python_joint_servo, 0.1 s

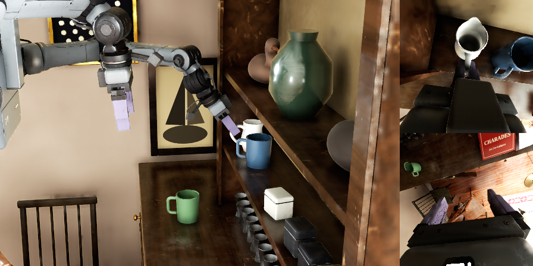R joints -18 135 47 124 -70 43 -14, 389 -241 511, 9 7 -99, -9 -99 -8, 94. L joints 92 33 -94 73 -59 -20 125, 733 231 312, 59 0 -81, 0 -100 0, 12. Torso joints 683. Base. Camera 404 -1466 873, 12 94 -31, 99 -13 0
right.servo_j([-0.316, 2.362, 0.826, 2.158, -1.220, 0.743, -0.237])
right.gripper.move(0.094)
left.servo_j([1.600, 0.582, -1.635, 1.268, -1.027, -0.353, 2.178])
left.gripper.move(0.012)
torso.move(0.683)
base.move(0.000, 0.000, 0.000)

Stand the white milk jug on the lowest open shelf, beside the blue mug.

left.servo_j([1.599, 0.580, -1.636, 1.264, -1.028, -0.351, 2.177])
left.gripper.move(0.046)
